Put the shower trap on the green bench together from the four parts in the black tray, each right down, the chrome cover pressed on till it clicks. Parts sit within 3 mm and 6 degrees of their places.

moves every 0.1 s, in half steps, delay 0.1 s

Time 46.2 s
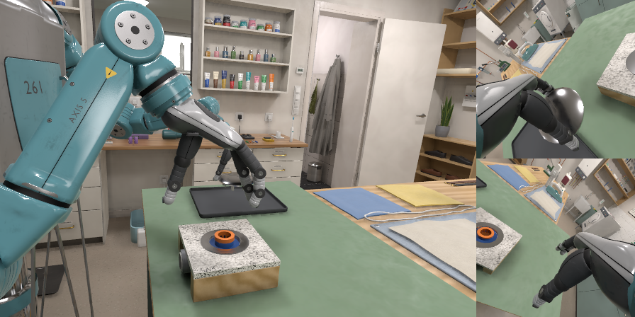C514 R492538352500600500598500518096t515488623i521606624m504606625e439543309 L502567457498600495400498507096t515514623i521394624m504398625e411533482

L491498392496518501500
L490498393496520501500
L490500393496520501500t500486504i499509503m501505501
L490502393498520499500
L490502393498518499500
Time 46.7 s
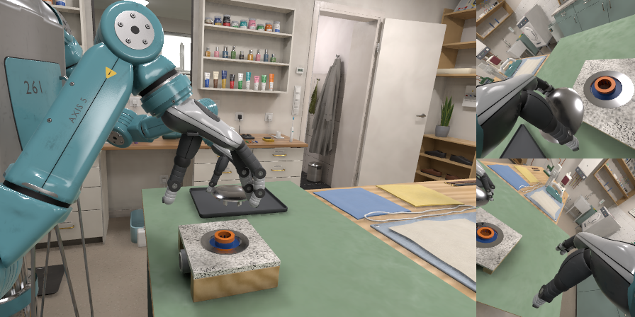C514 R492538352500600500598500518096t515488623i521606624m504606625e439543309 L499567428496600493403498525096t515514622i521394624m504398625e417537471

L490508395496518501500
L491518404496518501500
L493524434498514499500
L497524466498508499500
L497516487
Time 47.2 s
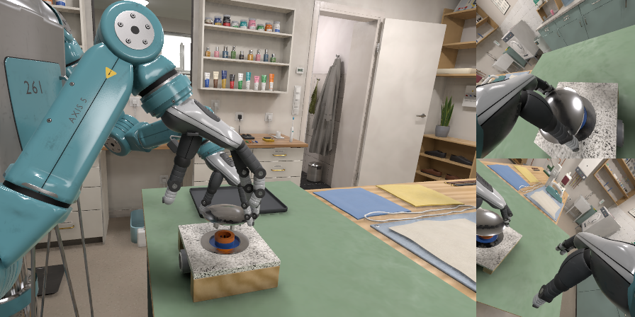C514 R492538352500600500598500518096t515488623i521606624m504606625e439543309 L497571406495600492408499538096t515514622i521394624m504398626e420540461

hold
hold
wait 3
L501500502
hold
hold
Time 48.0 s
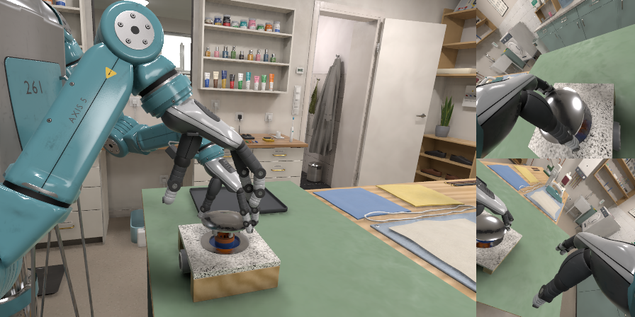C514 R492538352500600500598500518096t515488623i521606624m504606625e439543309 L497573405495599491408499539096t515514622i521394624m504398626e420540460

hold
L500508500502500499500
L500516500505500497500
L500522500
L500520500
L500518500
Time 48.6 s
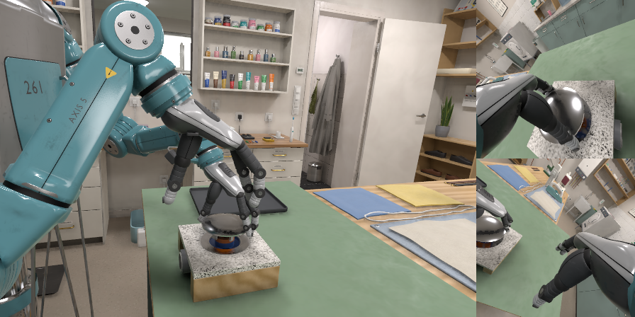C514 R492538352500600500598500518096t515488623i521606624m504606625e439543309 L497576405496600493408499539096t515514622i521394624m504398626e419540460

L500514500
L500512500
L500510500
L500508500t501486504
L500508500
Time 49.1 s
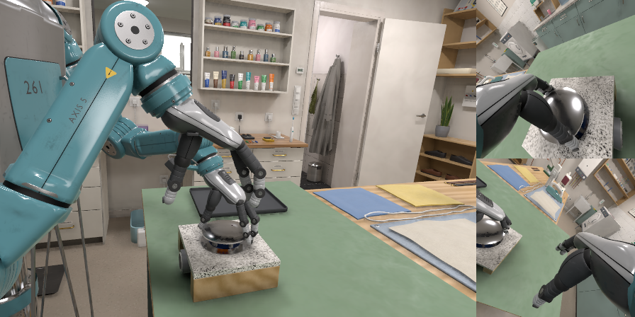C514 R492538352500600500598500518096t515488623i521606624m504606625e439543309 L497580405496600493408499539096t515514622i521394624m504398626e418541459

L500508500
L500510500
L500512500
L499514502
L499514502i498507502m500502500
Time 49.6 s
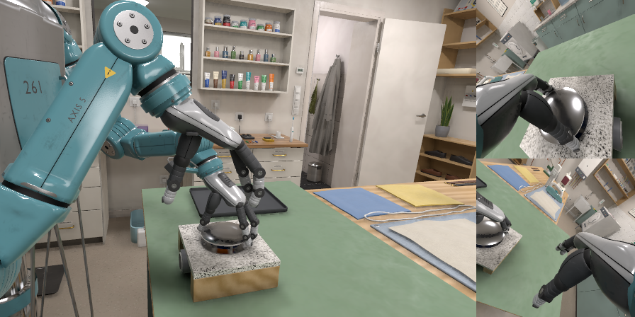C514 R492538352500600500598500518096t515488623i521606624m504606625e439543309 L497581405497600493408500539096t516515622i521394624m504400626e418541459

hold
L499508502
L499504502
L499500502
L499498502
L499498502
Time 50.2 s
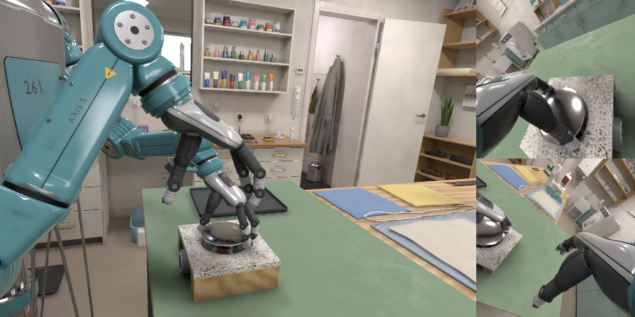C514 R492538352500600500598500518096t515488623i521606624m504606625e439543309 L497580405496600493408499539096t515515622i520394624m504399626e418541459

hold
Lt499484504i500507502
hold
Lt499489503i500506502
Lt500497501i499502501m500501500
Lt500501500i499500500m500499500
Lt500502499i499499499
Lt500502499i499498499m500498500
Lt500502499i500497499m500497500
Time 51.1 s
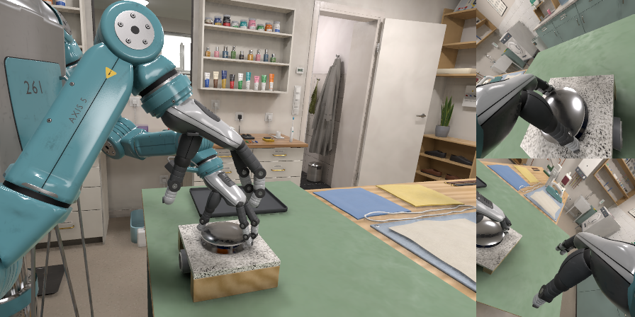C514 R492538352500600500598500518096t515488623i521606624m504606625e439543309 L497580405496600493408499539096t516517621i521393624m504397626e418541459

Lt500504497i500492496m500492497
Lt500506496i500491494m500488494
Li500490494m500490495
Li500494496
Li500499499
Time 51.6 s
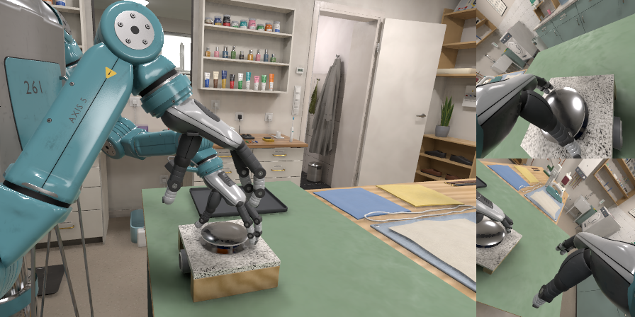C514 R492538352500600500598500518096t515488623i521606624m504606625e439543309 L497580405496600493408499539096t516523618i521383618m504385621e418541459

Lt499500500i500502501
Lt499499500
Lt500499500
L500498500
L500484500
L498466501
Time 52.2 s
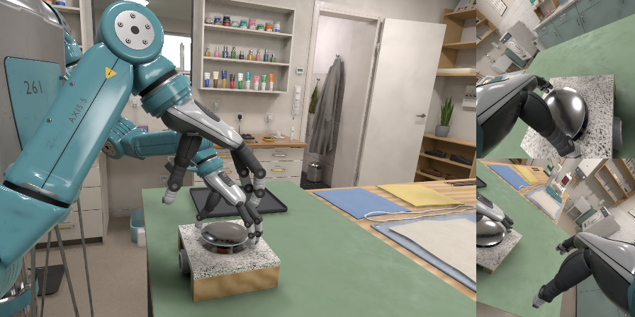C514 R492538352500600500598500518096t515488623i521606624m504606625e439543309 L497580405496600493408499539096t515522618i521385619m504385620e418541460

L491438504
L479414507
L459408513
L438418520
L418440525
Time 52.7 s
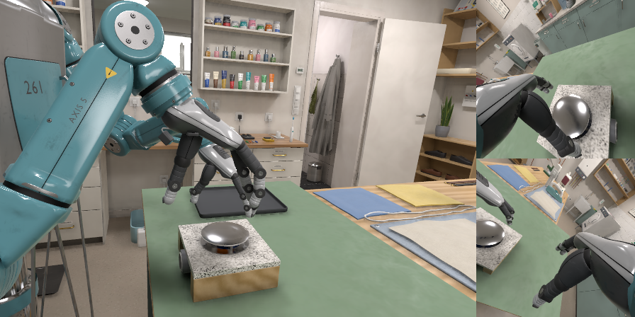C514 R492538352500600500598500518096t515488623i521606624m504606625e439543309 L491561407497600493408500539096t516522618i521385619m504385620e418539465

L411460527
L430478522
L454490514
L478496506
hold
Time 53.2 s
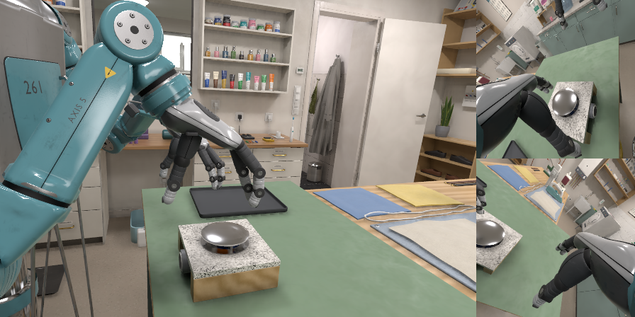C514 R492538352500600500598500518096t515488623i521606624m504606625e439543309 L474553412497600493408500539096t516522618i521385619m504385620e410540472

L500500500
hold
hold
hold
hold
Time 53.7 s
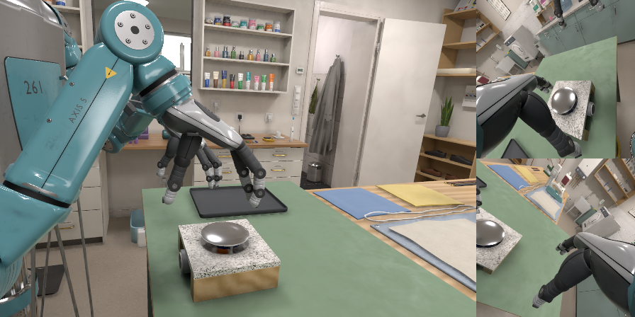C514 R492538352500600500598500518096t515488623i521606624m504606625e439543309 L473553412496600493408499539096t516522618i521385619m504385620e410540472

hold
hold
hold
hold
hold
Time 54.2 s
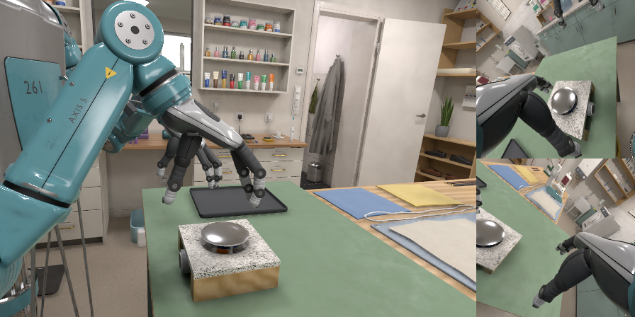C514 R492538352500600500598500518096t515488623i521606624m504606625e439543309 L473553412496600493408499539096t516522618i521385619m504385620e410540472

done
